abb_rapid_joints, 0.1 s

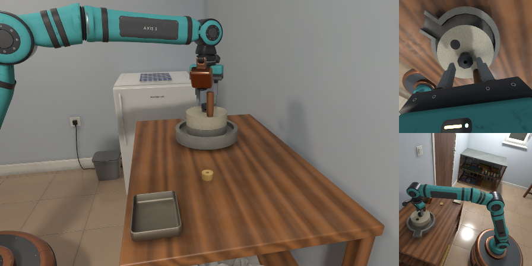R joints -4 23 71 0 86 127, 883 52 951, 0 0 -100, 84 -54 0, 49. Camera 537 -803 1185, 32 87 -37, 94 -35 -1
MoveAbsJ [-3.6,22.5,71.4,0.0,85.8,126.6], vmax, fine, tool0;
g_MoveTo 49.2;

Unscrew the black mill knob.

MoveAbsJ [-3.7,22.5,73.2,0.0,84.0,126.7], vmax, fine, tool0;
